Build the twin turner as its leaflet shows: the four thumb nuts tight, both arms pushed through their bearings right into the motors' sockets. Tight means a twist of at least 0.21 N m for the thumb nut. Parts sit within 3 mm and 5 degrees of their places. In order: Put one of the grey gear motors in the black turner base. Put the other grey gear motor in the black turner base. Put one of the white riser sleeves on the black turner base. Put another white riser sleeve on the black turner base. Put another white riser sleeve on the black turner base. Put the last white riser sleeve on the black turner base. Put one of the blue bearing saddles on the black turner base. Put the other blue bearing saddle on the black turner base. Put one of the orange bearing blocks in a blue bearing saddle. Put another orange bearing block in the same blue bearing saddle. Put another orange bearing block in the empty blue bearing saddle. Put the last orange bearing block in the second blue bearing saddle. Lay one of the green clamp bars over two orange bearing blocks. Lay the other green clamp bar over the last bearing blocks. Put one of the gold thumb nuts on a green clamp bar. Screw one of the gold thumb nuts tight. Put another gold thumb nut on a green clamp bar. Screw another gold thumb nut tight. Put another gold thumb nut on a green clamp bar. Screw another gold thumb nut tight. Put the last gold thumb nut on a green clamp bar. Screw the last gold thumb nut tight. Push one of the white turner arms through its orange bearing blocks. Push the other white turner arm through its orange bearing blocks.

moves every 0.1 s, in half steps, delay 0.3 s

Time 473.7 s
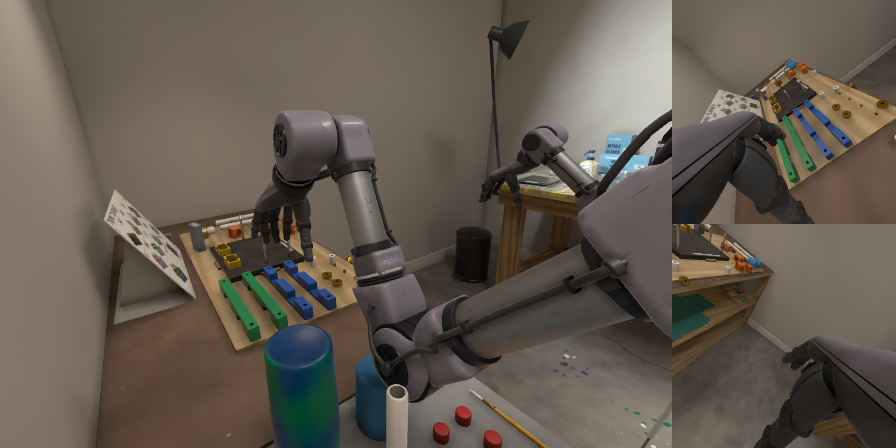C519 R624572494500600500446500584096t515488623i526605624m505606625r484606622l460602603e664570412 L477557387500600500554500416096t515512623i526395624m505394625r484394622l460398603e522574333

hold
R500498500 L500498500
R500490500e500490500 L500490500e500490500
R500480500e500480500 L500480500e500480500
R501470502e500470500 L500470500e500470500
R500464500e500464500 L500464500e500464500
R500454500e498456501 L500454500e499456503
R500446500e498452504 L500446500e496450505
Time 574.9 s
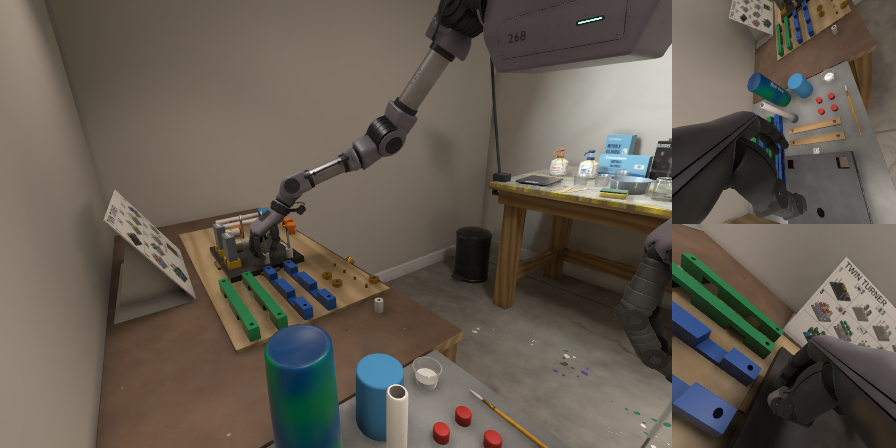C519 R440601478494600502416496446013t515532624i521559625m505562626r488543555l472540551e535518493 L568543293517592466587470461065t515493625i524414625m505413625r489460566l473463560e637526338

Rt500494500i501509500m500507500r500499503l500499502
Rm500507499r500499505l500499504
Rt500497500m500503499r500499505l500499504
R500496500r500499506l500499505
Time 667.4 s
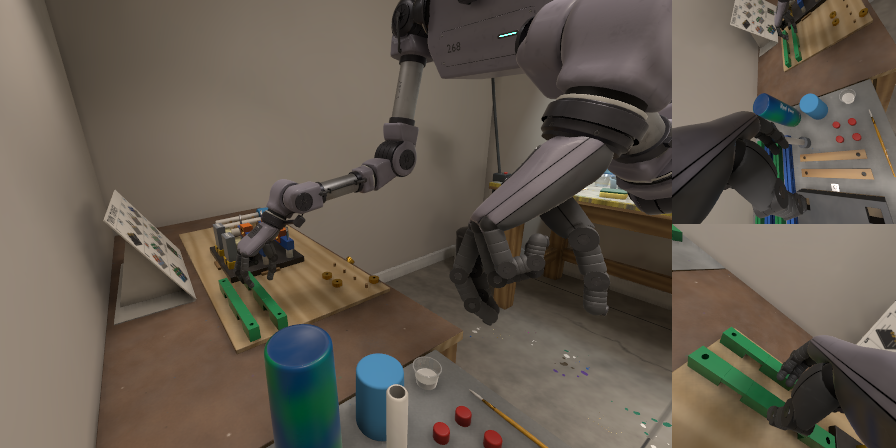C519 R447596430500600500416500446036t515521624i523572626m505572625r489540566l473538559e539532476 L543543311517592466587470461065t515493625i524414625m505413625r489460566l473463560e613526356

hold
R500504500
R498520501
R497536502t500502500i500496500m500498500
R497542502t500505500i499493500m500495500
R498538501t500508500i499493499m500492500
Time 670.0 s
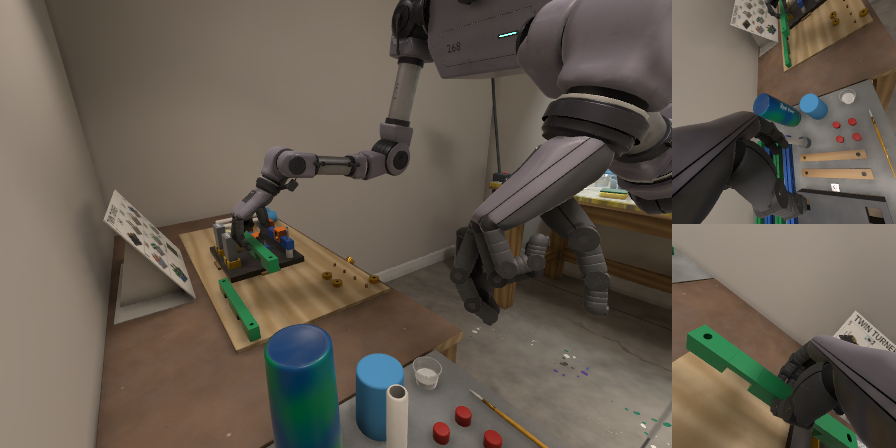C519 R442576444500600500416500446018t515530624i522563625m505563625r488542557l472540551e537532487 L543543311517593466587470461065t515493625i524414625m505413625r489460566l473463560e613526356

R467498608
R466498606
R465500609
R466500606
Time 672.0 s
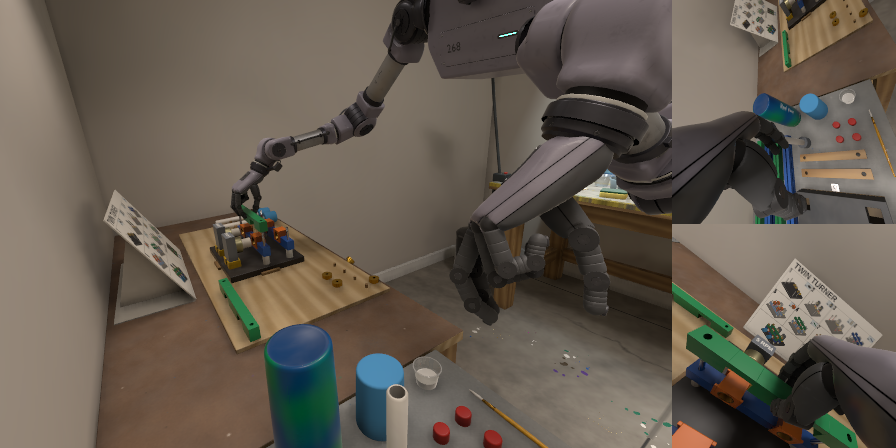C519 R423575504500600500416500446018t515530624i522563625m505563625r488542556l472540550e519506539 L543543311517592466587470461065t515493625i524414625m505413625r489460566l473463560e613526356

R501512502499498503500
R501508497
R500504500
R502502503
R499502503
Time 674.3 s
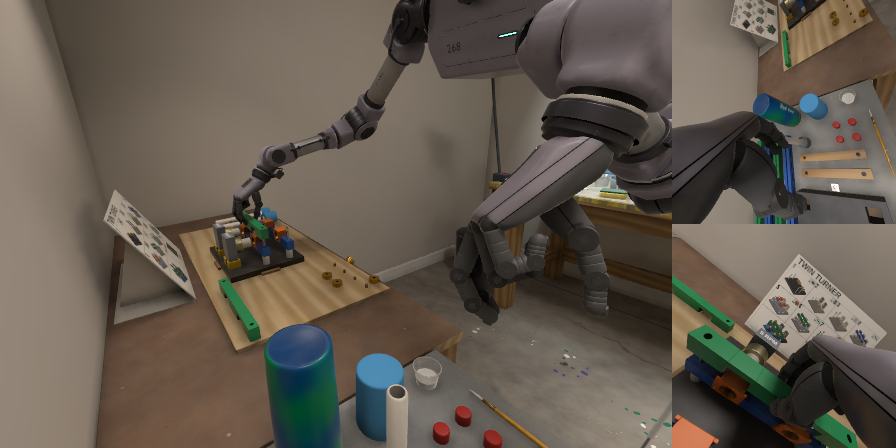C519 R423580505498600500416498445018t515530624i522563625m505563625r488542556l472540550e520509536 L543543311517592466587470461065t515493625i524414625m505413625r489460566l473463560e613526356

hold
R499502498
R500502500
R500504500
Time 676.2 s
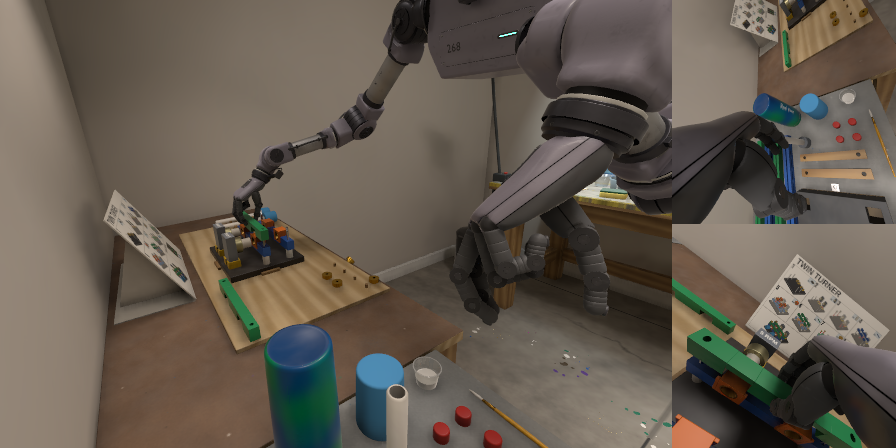C519 R423581505500600497416498445018t515530624i522564625m505563625r488542556l472540550e518509536 L543543311517592466587470461065t515493625i524414625m505413625r489460566l473463560e613526356

R500504500
R501504502
hold
hold
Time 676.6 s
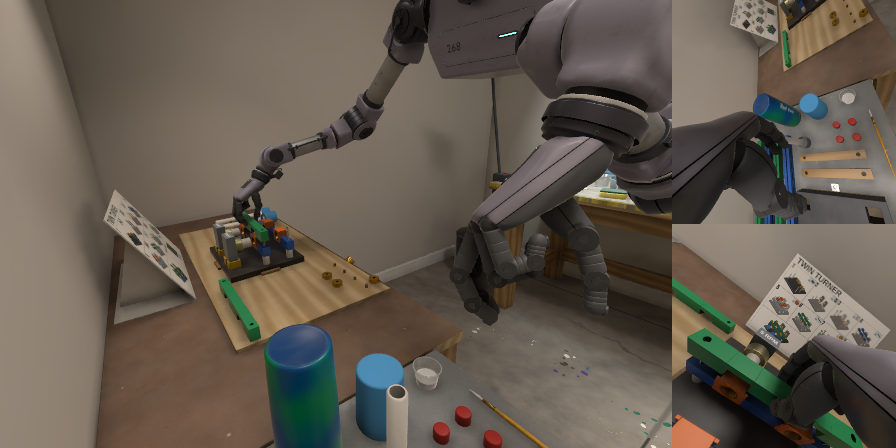C519 R423581505500600497416499445018t515530624i522563625m505563625r488542556l472540550e518509536 L543543311517592466587470461065t515493625i524414625m505413625r489460566l473463560e613526356

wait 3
R501496502
R501490502
R500488500
R500490500
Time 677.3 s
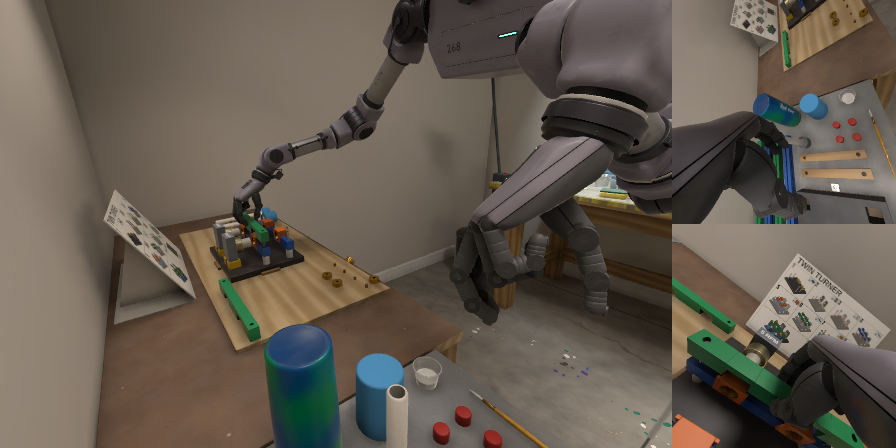C519 R423582505500600497416498445018t515530624i522563625m505563625r488542556l472540550e518509536 L543543311517592466587470461065t515493625i524414625m505413625r489460566l473463560e613526356

hold
hold
R500498500
hold
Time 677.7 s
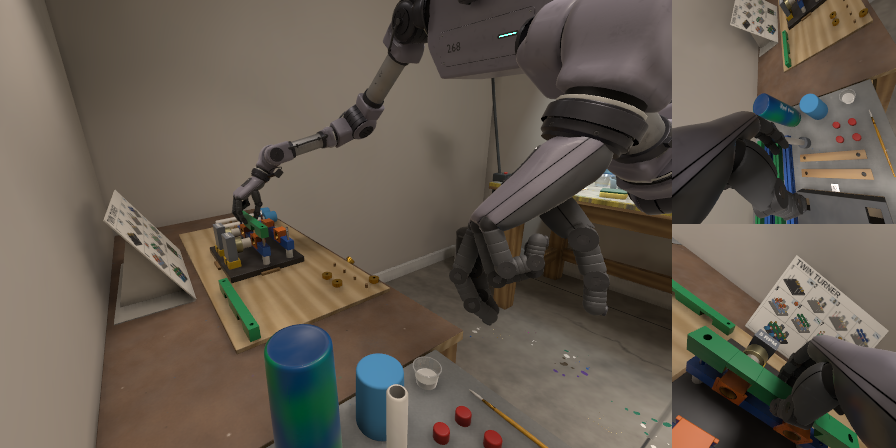C519 R423580505500600497416499445018t515530624i522563625m505563625r488542556l472540550e519508537 L543543311517592466587470461065t515493625i524414625m505413625r489460566l473463560e613526356

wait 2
R500500500501500502500
R500502500504500502500
R503504501
R504506502
R499504503
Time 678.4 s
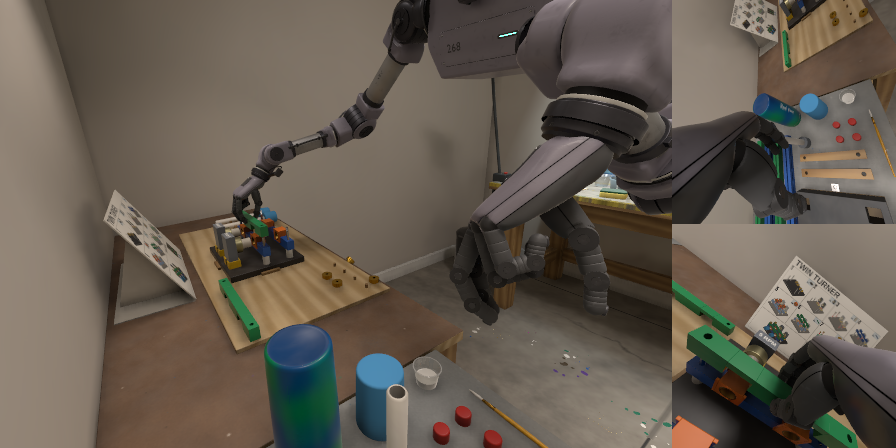C519 R423579505500600497416498445018t515530624i522563625m505563625r488542556l472540550e519508537 L543543311517592466587470461065t515493625i524414625m505413625r489460566l473463560e613526356

R497504502
R497502499
R498502497
R502504496
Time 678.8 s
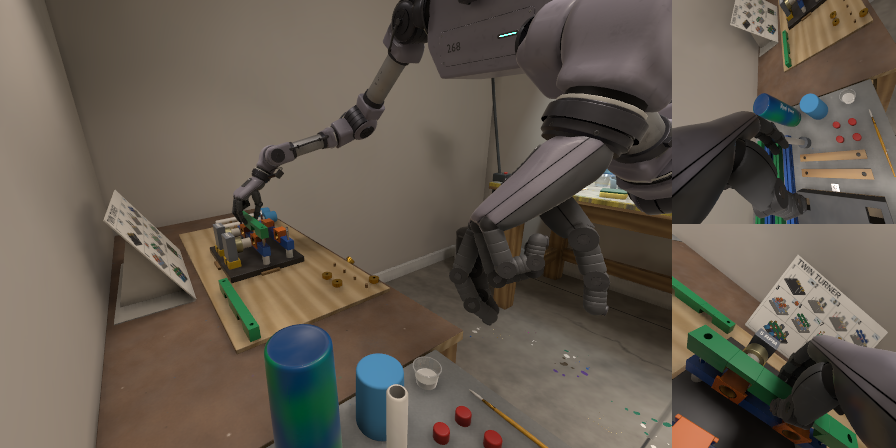C519 R423580505499600498416498445018t515530624i522564625m505563625r488542556l472540550e519509537 L543543311517592466587470461065t515493625i524414625m505413625r489460566l473463560e613526356

R505504497
R504506499
R499504503
hold
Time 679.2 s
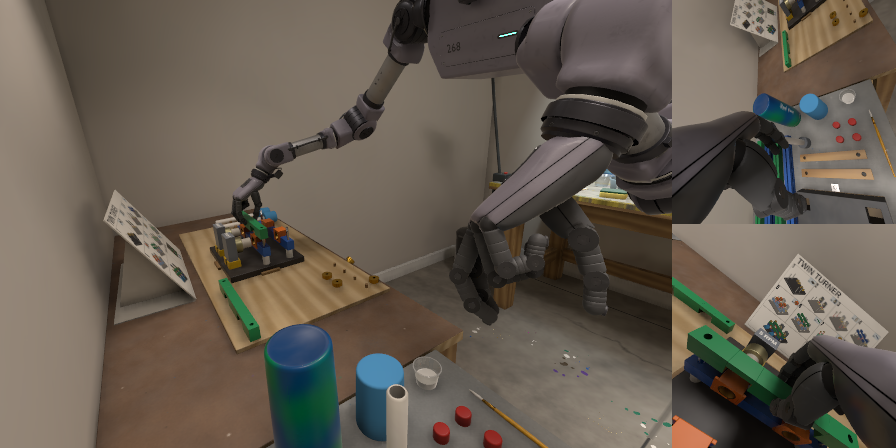C519 R423580505499600499416499445018t515530624i522563625m505563625r488542556l472540550e519509536 L543543312517592466587470461065t515493625i524414625m505413625r489460566l473463560e613526356

hold
R500500500
hold
hold
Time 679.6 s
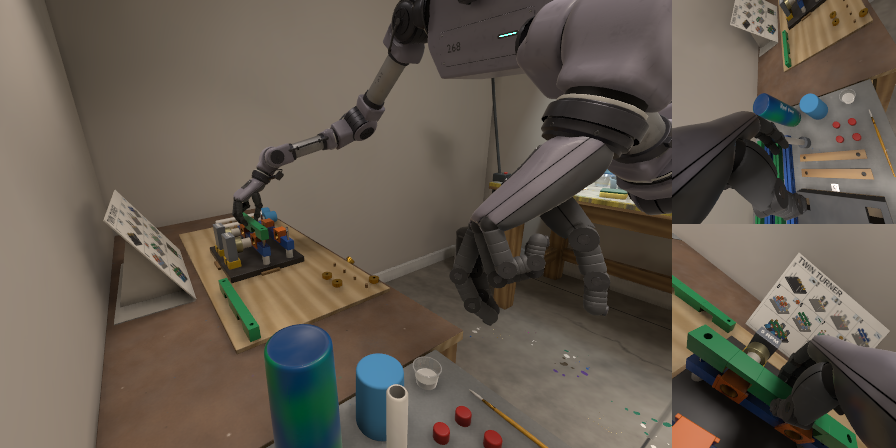C519 R423582505499600498416499445018t515530624i522563625m505563625r488542556l472540550e519510536 L543543311517592466587470461065t515493625i524414625m505413625r489460566l473463560e613526356

hold
hold
hold
R501498502
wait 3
R501502502503500501500
R502502503506500501500
R502504503
R502506503
hold
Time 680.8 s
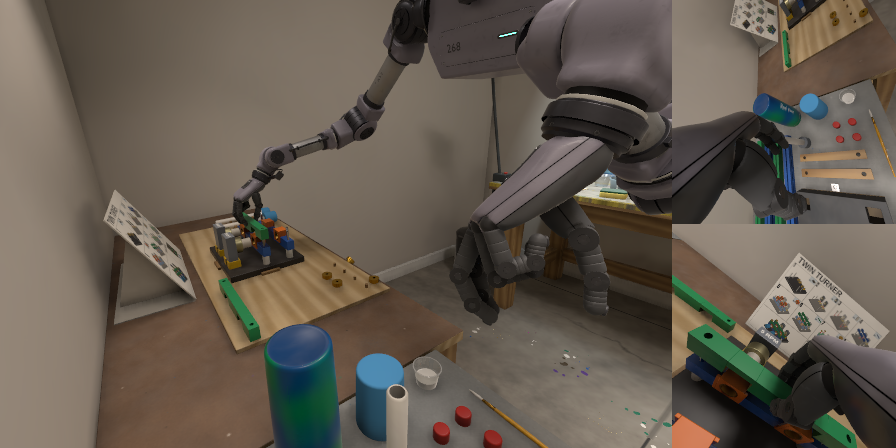C519 R423582505499600499416499445018t515530624i522563625m505563625r488542556l472540550e519510535 L543543311517592466587470461065t515493625i524414625m505413625r489460566l473463560e613526356

R504504502
R504502499500500500500
hold
R506504501499500498500
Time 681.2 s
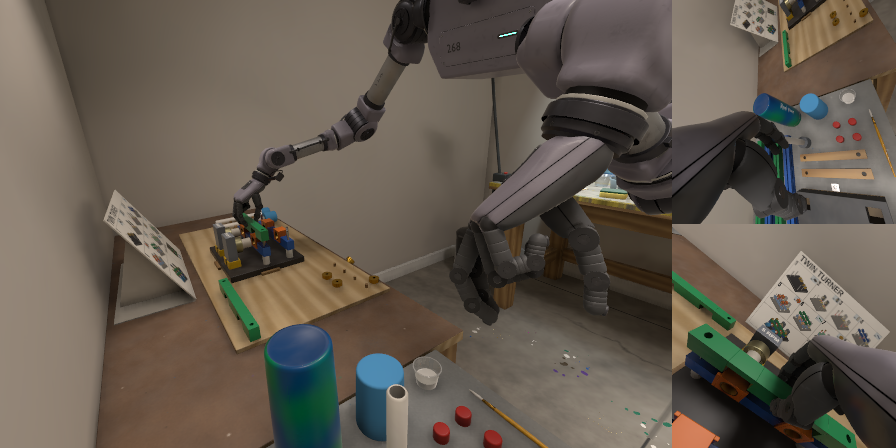C519 R423582505499600500416499445018t515531624i522564625m505563625r488542556l472540550e519510535 L543543311517592466587470461065t515493625i524414625m505413625r489460566l473463560e613526356

R504504502
R502504503
R499504503
hold
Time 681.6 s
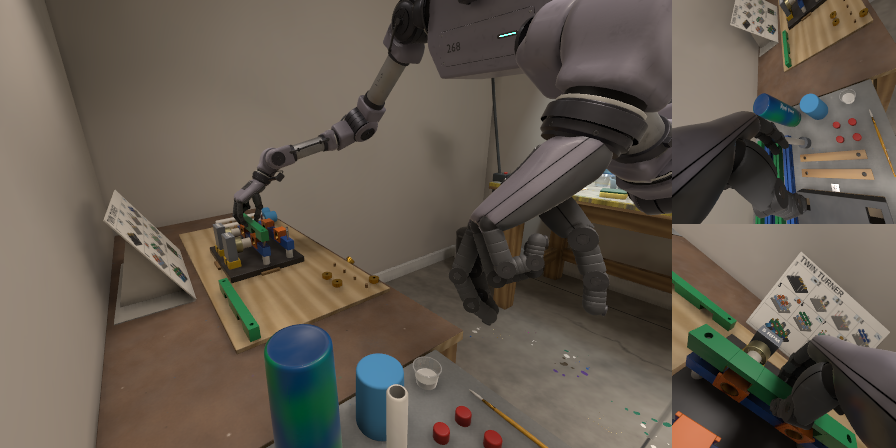C519 R423582505498600500417499445018t515531624i522564625m505564625r488542556l472540550e520510535 L543543311517592466587470461065t515493625i524414625m505413625r489460566l473463560e613526356

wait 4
R503502501
R503500501
R501496502
R501492502
hold
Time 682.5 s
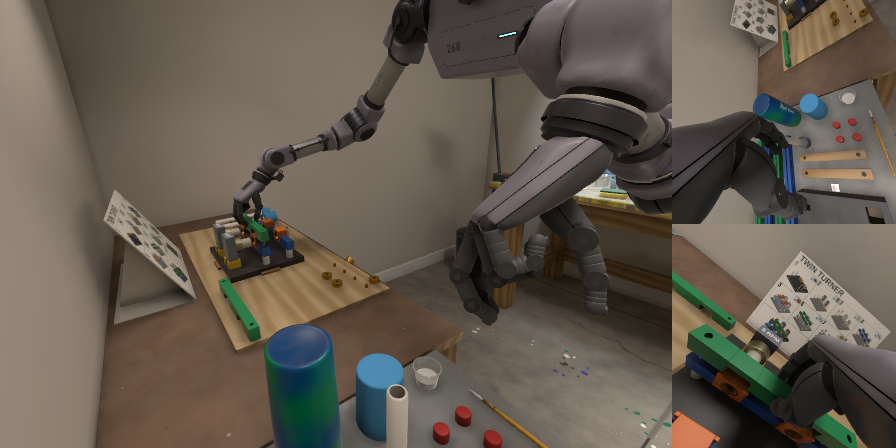C519 R423582505499600500417499445018t515531624i522564625m505563625r488542556l472540550e519510535 L543543311517592466587470461065t515493625i524414625m505413625r489460566l473463560e613526356

hold
hold
hold
hold
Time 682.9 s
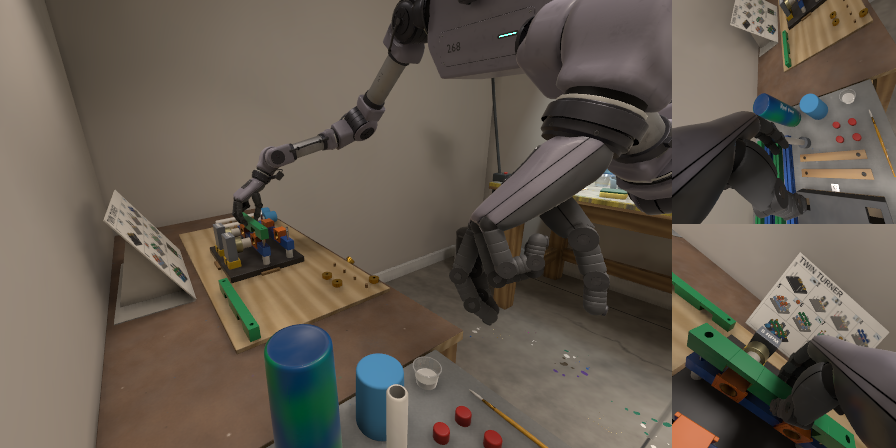C519 R423581505499600500417499445018t515531624i522564625m505563625r488542556l472540550e519510535 L543543311517592466587470461065t515493625i524414625m505413625r489460566l473463560e613526356

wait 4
R503500501503500501500t503529488
R503502501506500501500
R501506502506502501500
R502508503
R501506502
hold
R500502500500500500500
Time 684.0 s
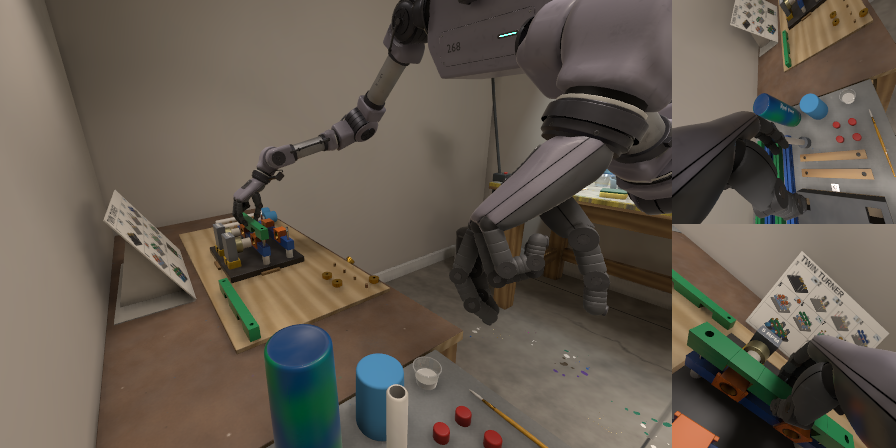C519 R423582505498600502417500445018t515531624i522564625m505563625r488542556l472540550e520511535 L543543311517592466587470461065t515493625i524414625m505413625r489460566l473463560e613526356

R499502498497500499500
R500502500
R500500500500500500500
R501500502
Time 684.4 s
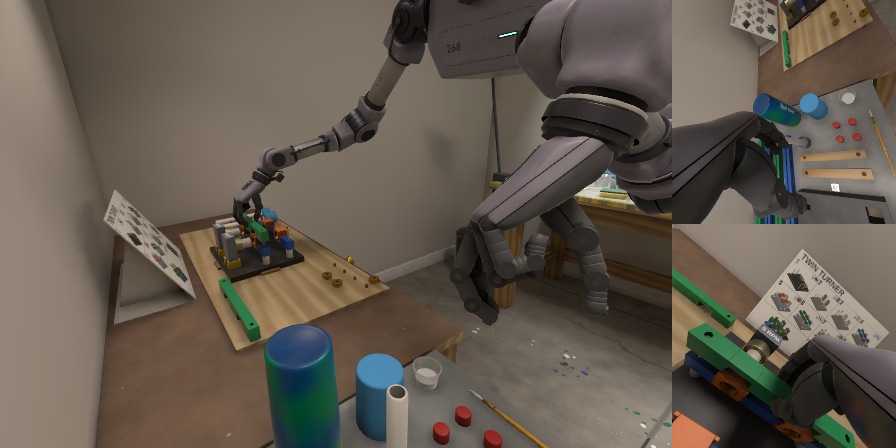C519 R423582505498600503416500445018t515531624i522564625m505564625r488542556l472540550e520511534 L543543311517592466587470461065t515493625i524414625m505413625r489460566l473463560e613526356

R503500501
hold
hold
hold
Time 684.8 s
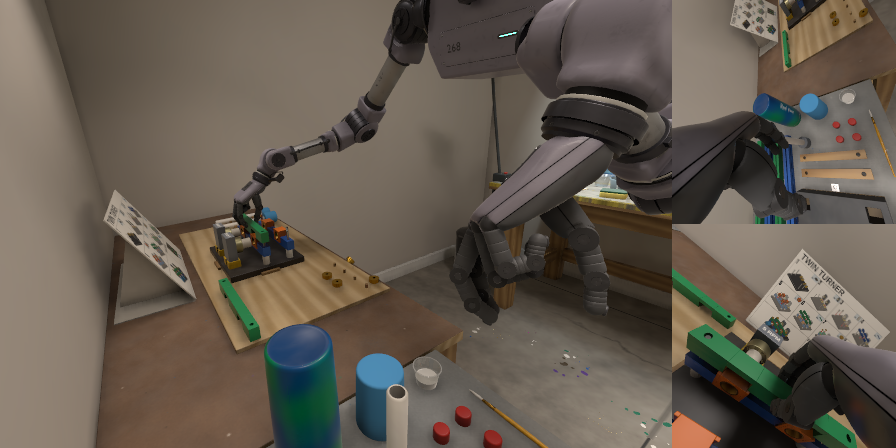C519 R423583505498600502416499445018t515531624i522564625m505563625r488542556l472540550e520511534 L543543311517592466587470461065t515493625i524414625m505413625r489460566l473463560e613526356

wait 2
R501512502499500498500
R501522502
R503522501497500499500
R503518501t503522492i499487496m500489495
Rt501508498i500496499m500496499
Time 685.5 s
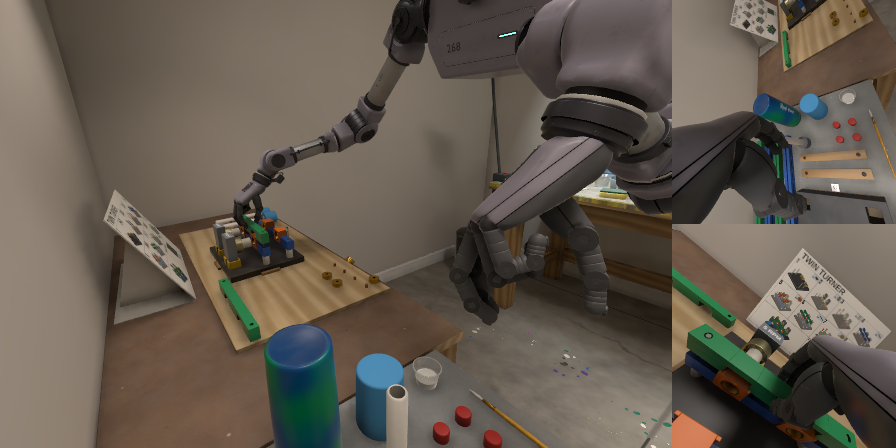C519 R423585505498600501416499445018t515531624i522564625m505564625r488542556l472540550e520511534 L543543311517592466587470461065t515493625i524414625m505413625r489460566l473463560e613526356

Rt500499500i500501500m500501500
hold
Rt500499500
Ri500500499m500500499
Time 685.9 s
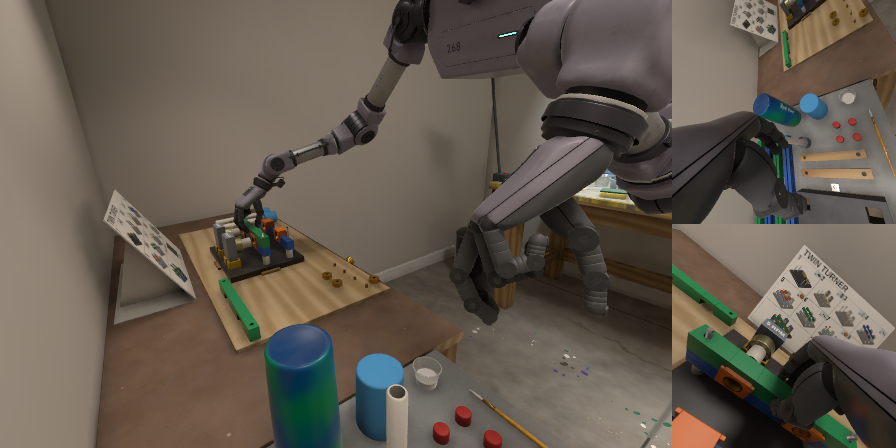C519 R423587505498600500416498445019t515530624i522564625m505564626r488542556l472540550e519513531 L543543311517592466587470461065t515493625i524414625m505413625r489460566l473463560e613526356

Rt500497500i500502500m500502500
R500500500t500494500i501506500m500505500r500499503l500499503
Rt500495500i501506500m500505500r500499505l501498505
Rt500498500i500503500m500502500r500499505l501498506
R501480497i500499500r500499506l500499505
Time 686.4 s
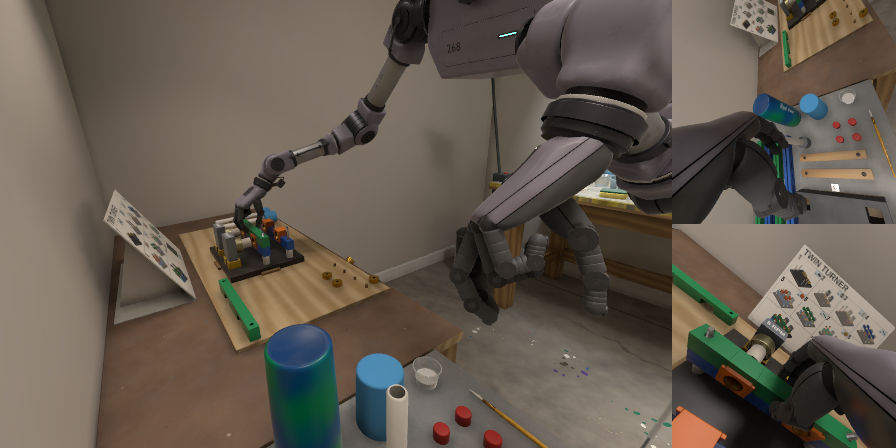C519 R423587505498600500416499445025t515527624i522567625m505567625r488542556l472540550e519513532 L543543312517592466587470461065t515493625i524414625m505413625r489460566l473463560e613526356

R501450494t500499500i500499500m500501500r500499505l500499504
R504444473t500498500i500501500
R506458438i500501500
R512484404r500500501
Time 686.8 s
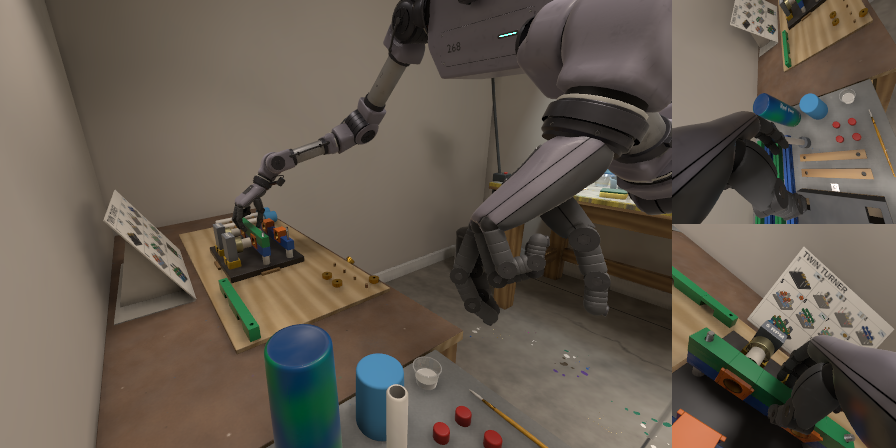C519 R424585504498600500416499445032t515524624i523571625m505570625r489541563l473538557e520512532 L543543311517592466587470461065t515493625i524414625m505413625r489460566l473463560e613526356

R513498392
R513504389
R512506390501500497500
R512506387
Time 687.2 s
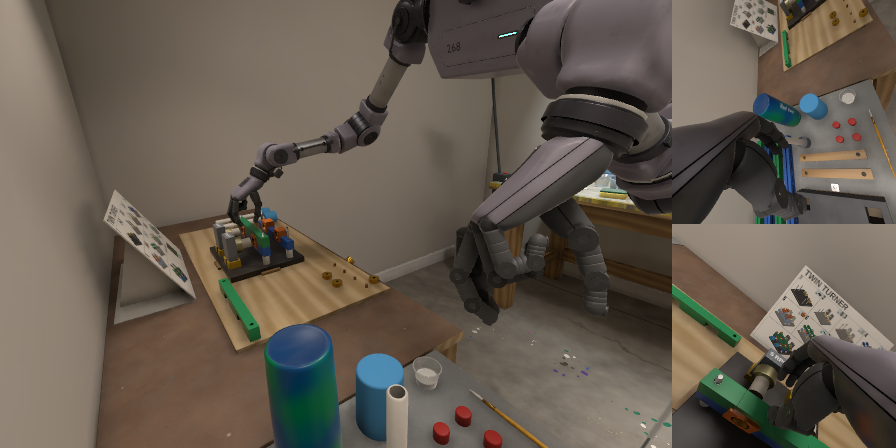C519 R425577490498600500416499446035t515522624i523572625m505572625r489540566l473537559e521514531 L543543312517592466587470461065t515493625i524414625m505413625r489460566l473463560e613526356

R512508390
R513508389
R515508391
R514508386
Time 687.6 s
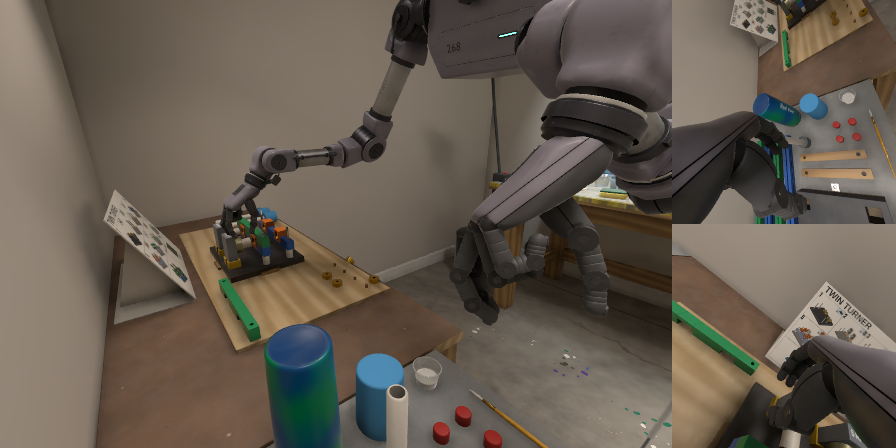C519 R427578470499600500416500446035t515522624i523572625m505572625r489540566l473537559e523525512 L543543311517592466587470461065t515493625i524414625m505413625r489460566l473463560e613526357

R513512389
R512520394499502498500
R511534400
R511550420
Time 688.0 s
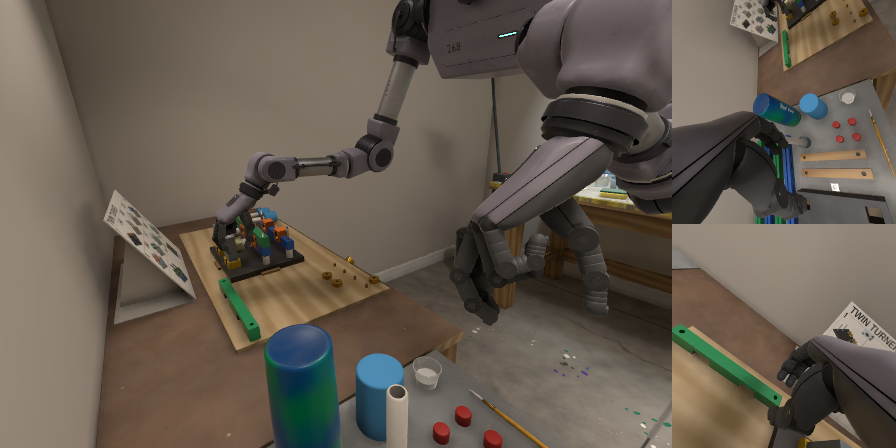C519 R430581443500600500416500446035t515522624i523572625m505572625r489540566l473537559e525529489 L543543311517592466587469461065t515493625i524414625m505413625r489460566l473463560e613526357

R507560447
R504556473
R500542490
R501524497
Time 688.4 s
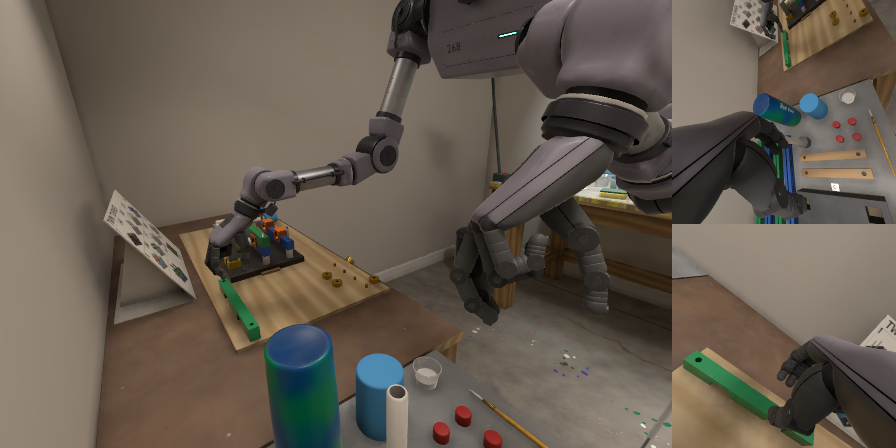C519 R433589424501600500416501446035t515522624i523572625m505572625r489540566l473537559e526528470 L543543311517592466587469461065t515493625i524414625m505413625r489460566l473463560e613526357

R501510502
hold
hold
hold
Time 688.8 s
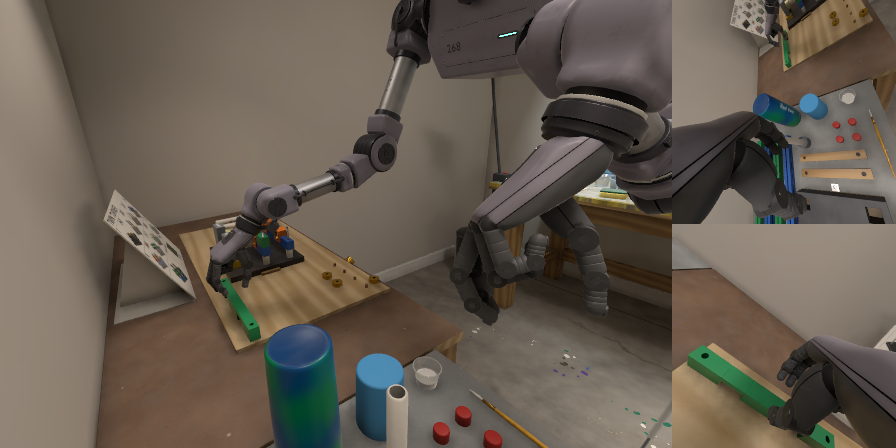C519 R433596422500600500416500446035t515522624i523572625m505572625r489540566l473537559e524527466 L543543312517592466587470461065t515493625i524414625m505413625r489460566l473463560e613526356

R498520501
R497538502t500502500i500499500m500498500
R497542502t500505500i500495500m500494500
R498538501498500501500t500508500i499492500m500491500
R500530500t500510500i499490500
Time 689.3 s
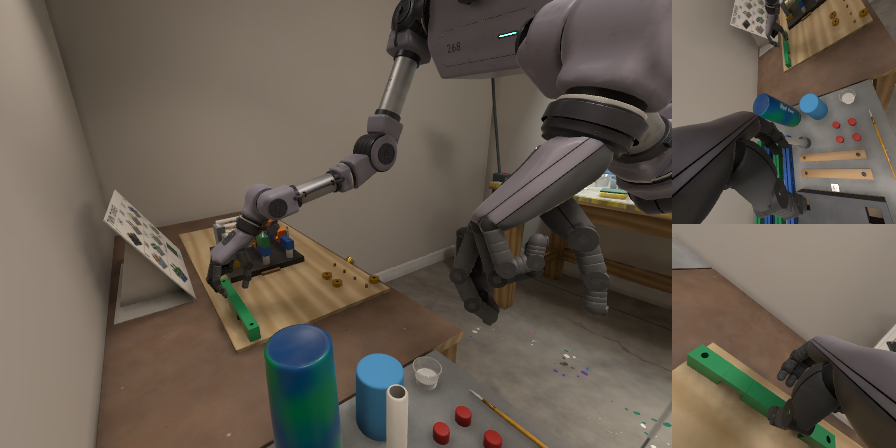C519 R433598422500600500416500446035t515522624i523572625m505572625r489540566l473537559e523526466 L543543312517592466587470461065t515493625i524414625m505413625r489460566l473463560e613526356

R500522500t500504500i500495500m500494500
R500512500t501504499m500497499
Rt502517494i499493497m500492496r500500498l500501498
R503504501t504529489i499488496m500487494r500500497l500500497
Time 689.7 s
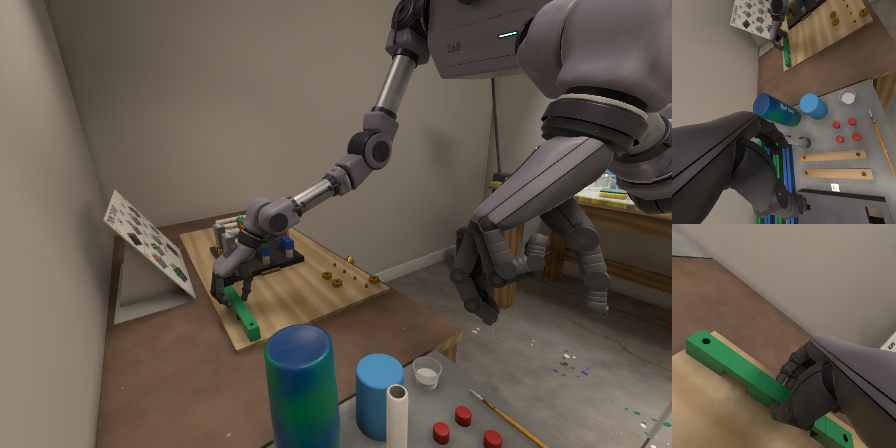C519 R432606422500600499416500446021t515528625i522565625m505565626r489540566l473537559e520524464 L543543311517592466587470461065t515493625i524414625m505413625r489460566l473463560e613526356

Rt504532487i499486495m500485493
Ri499485495m500484493r500500497l500500498
Rr500500497l500500498
R500496500l500500498
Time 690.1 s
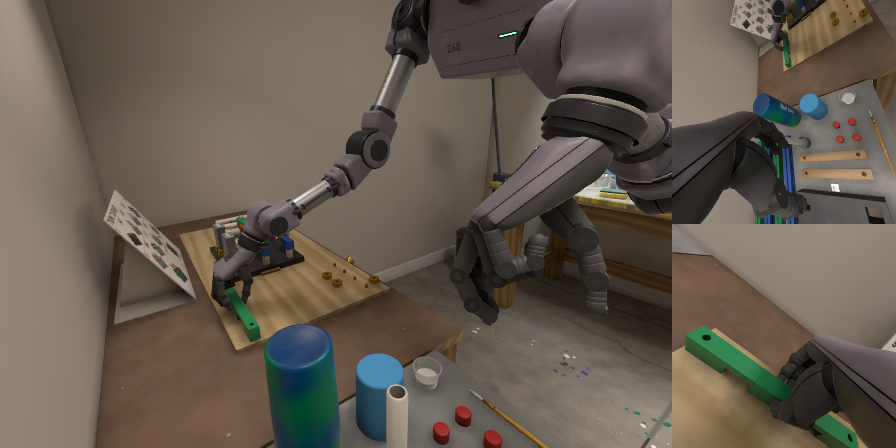C519 R432607422500600499416500446018t515530624i522563625m505563625r489540564l473538557e519524464 L543543312517592466587470461065t515493625i524414625m505413625r489460566l473463560e613526356

R500470500r500500497l500500498
R498440501
R497412502r500501497l500501498
R498398508
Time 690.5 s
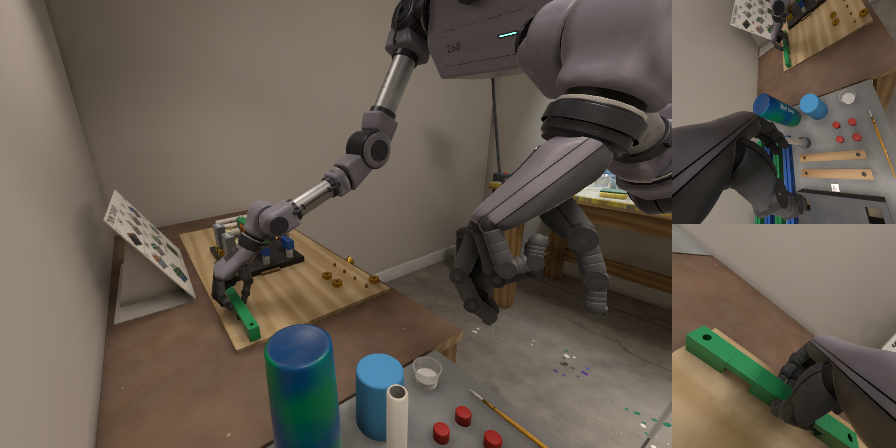C519 R432607422500600499416500446018t515530624i522563625m505563625r489540561l473538555e519524464 L543543312517592466587470461065t515493625i524414625m505413625r489460566l473463560e613526356

R497398524
R495408545r500501499l500501499
R490426567
R488442586
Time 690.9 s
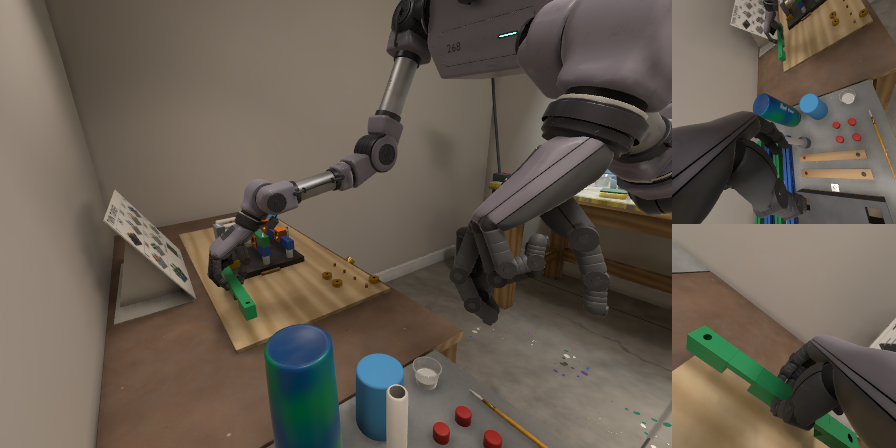C519 R432591423500600499416499446018t515530624i522563625m505563625r488541557l473538552e525527468 L543543311517593466587470461065t515493625i524414625m505413625r489460566l473463560e613526356

R489466597502500499500
R488482606
R488492603
R488494606
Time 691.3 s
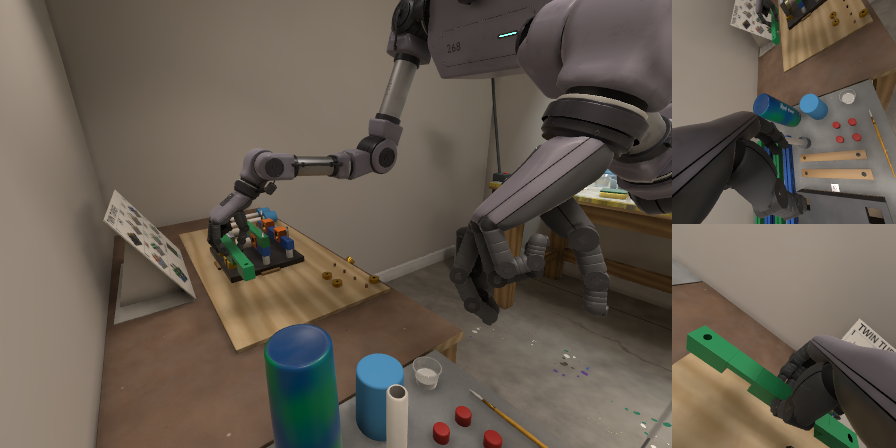C519 R431576433500600499416499446018t515530624i522563625m505563625r488542557l472539552e526529480 L543543311517593466587470461065t515493625i524414625m505413625r489460566l473463560e613526356

R486496604
R487496608
R488494606
R488496603
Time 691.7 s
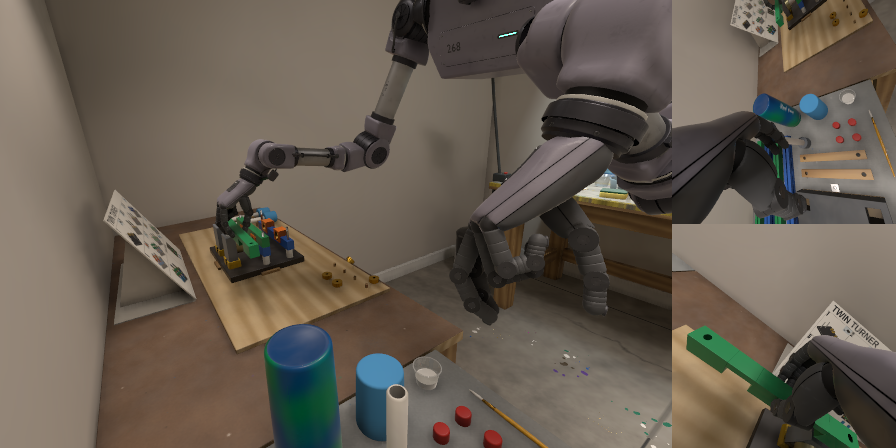C519 R429572457500600500416500446018t515530624i522563625m505563625r488542556l472539552e524527502 L543543312517593466587470461065t515493625i524414625m505413625r489460566l473463560e613526356

R488496603
R489496600
R490496587
R493496571
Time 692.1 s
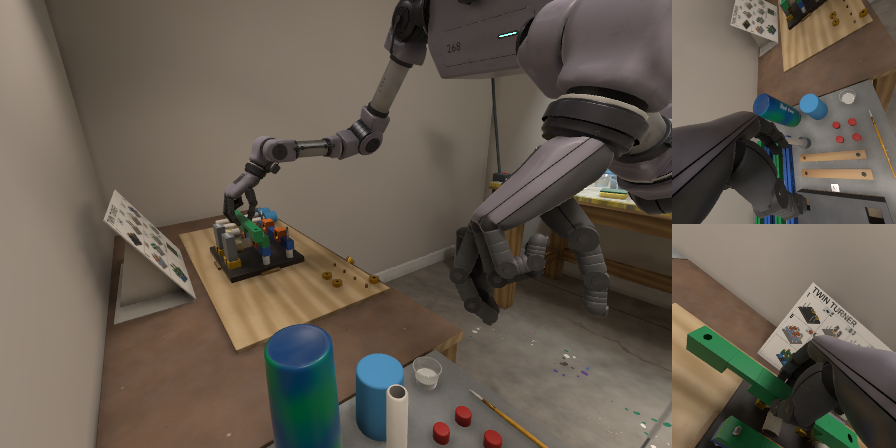C519 R426572477500600500416500446018t515530624i522563625m505563625r488542556l472539552e521519524 L543543311517593466587470461065t515493625i524414625m505413625r489460566l473463560e613526356

R495498552
R497498534
R497498517
hold
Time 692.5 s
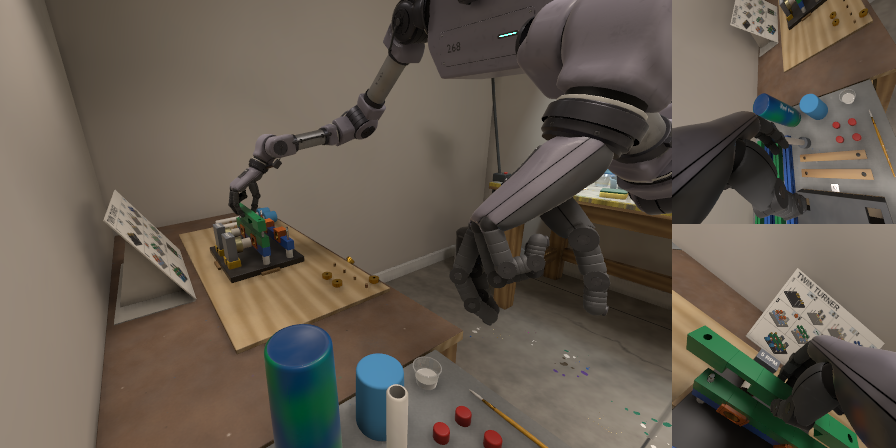C519 R424571497500600500416500446018t515530624i522563625m505563625r488542556l472539552e520507539 L543543312517593466587470461065t515493625i524414625m505413625r489460566l473463560e613526356

hold
hold
B495499500
B483498500
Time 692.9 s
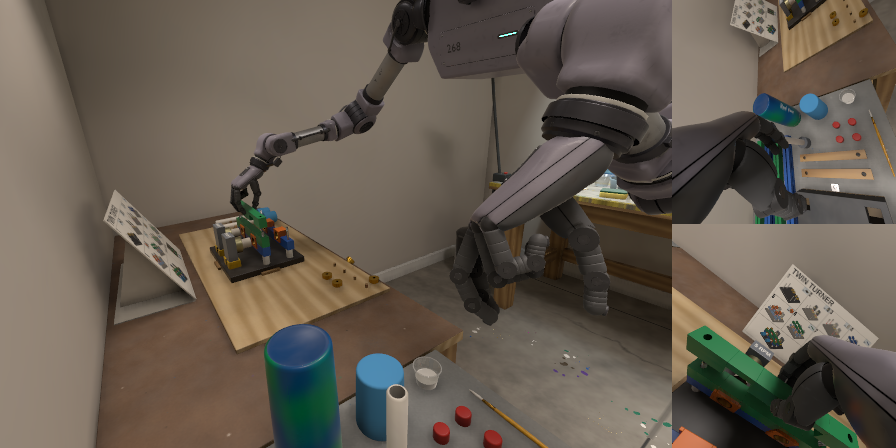C519 R424571503500600500416500446018t515530624i522563625m505563625r488542556l472539552e519504542 L543543311517592466587470461065t515493625i524414625m505413625r489460566l473463560e613526356

B468497500
R505502504 B457497501
B455497501
B466498501
B482499500
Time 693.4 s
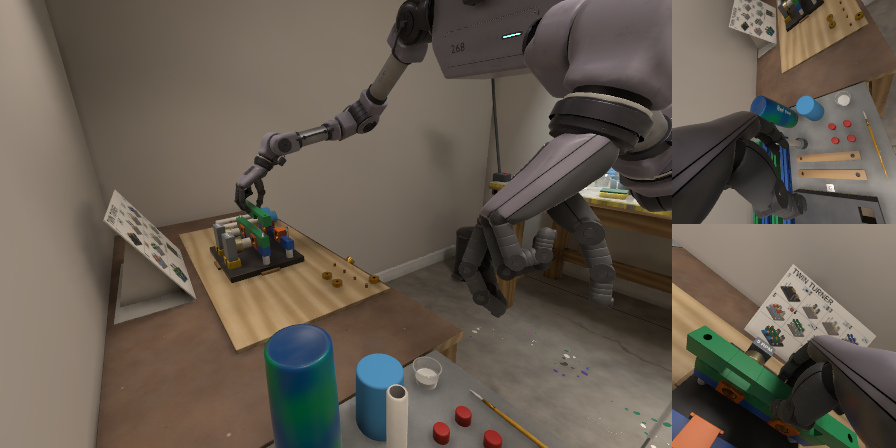C519 R428571507500600500416500446018t515530624i522563625m505563625r488542556l472539552e524504545 L548543315517592466587470461065t515493625i524414625m505413625r489460566l473463560e618526360

hold
hold
hold
hold
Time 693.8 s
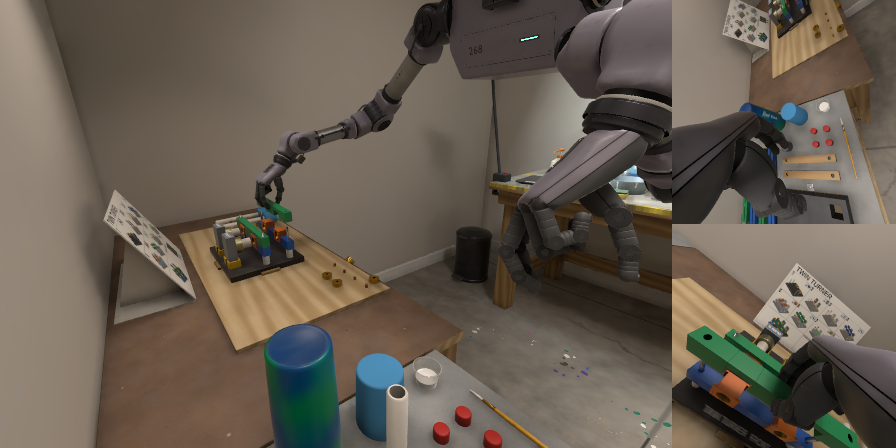C519 R441571516500600500416500446018t515530624i522563625m505563625r488542556l472539552e536504554 L561543324517592466587470461065t515493625i524414625m505413625r489460566l473463560e630526369

hold
R500510500
R500518500
R502518499
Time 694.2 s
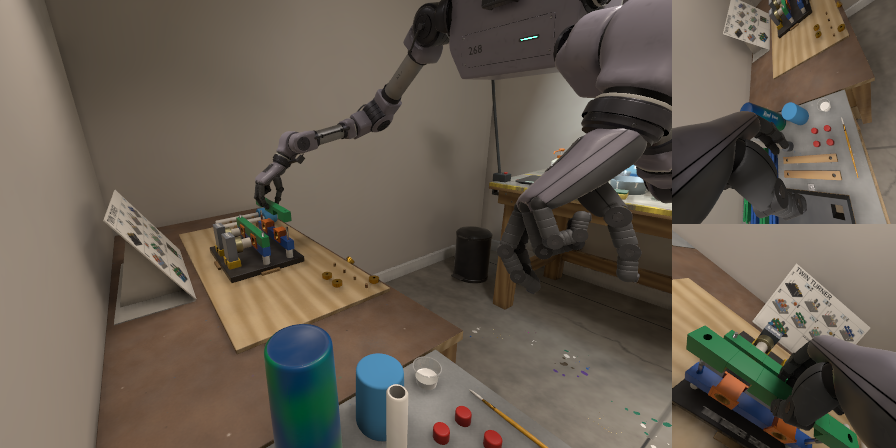C519 R440571515500600500416500446018t515530624i522563625m505563625r488542556l472539552e535504554 L560543324517592466587470461065t515493625i524414625m505413625r489460566l473463560e629526369

R500512500
R498506501
hold
R500500500
